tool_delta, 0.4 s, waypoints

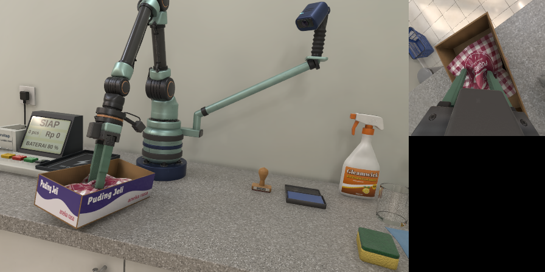R -235 249 633, -10 95 -30, -59 19 78, 49. Camera 326, 2 19 98, 100 -8 0

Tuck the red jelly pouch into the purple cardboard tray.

R510492416500500500531
